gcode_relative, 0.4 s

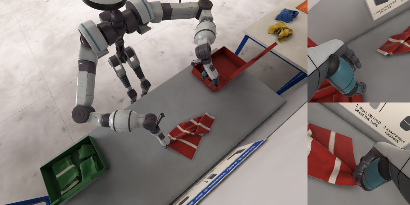R 793 -185 883, -1 0 -100, 100 -2 -1, 0, tips 22 53 151, 32 64 153, 6 68 153. L 670 328 1029, 0 0 -100, -99 -15 0, 44, tips 22 -26 153, 29 -90 155, 6 -91 154. Base. Camera 954 -305 1988, -38 20 -90, 60 80 -7

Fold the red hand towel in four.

T1 G91 G1 X-10.1 Y5.2 Z-16.9 A-0.2 B-0.4 C0.0 S0.0
T2 G91 G1 X34.1 Y-13.9 Z-21.4 A-0.1 B1.2 C3.2 S44.9
